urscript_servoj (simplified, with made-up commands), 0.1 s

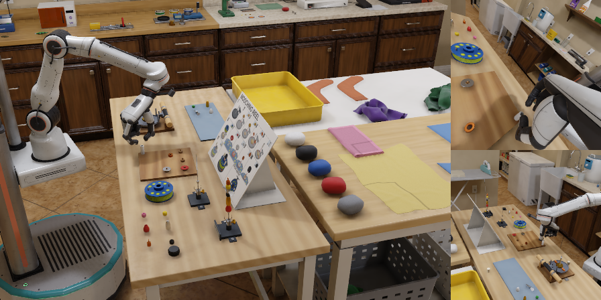R joints 36 15 98 -65 113 104, 358 -371 63, 1 -7 -100, -98 -18 0, 13, tips 25 42 155, 25 91 156, 9 62 105, -14 57 94, -30 55 84. Torso joints 383. Base. Camera -271 -2090 999, 45 75 -48, 85 -52 -2
servoj([0.6295, 0.2628, 1.7069, -1.1408, 1.9675, 1.8073])
rq_move(231)
set_thumb([0.025, 0.042, 0.155])
set_index([0.025, 0.091, 0.156])
set_middle([0.009, 0.062, 0.105])
set_ring([-0.014, 0.057, 0.094])
set_little([-0.030, 0.055, 0.084])
set_torso([0.383])
set_base([0.000, 0.000, 0.0000])

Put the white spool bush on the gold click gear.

servoj([0.6302, 0.2679, 1.7195, -1.1291, 1.9449, 1.8268])
set_index([0.025, 0.090, 0.156])
set_ring([-0.014, 0.057, 0.093])
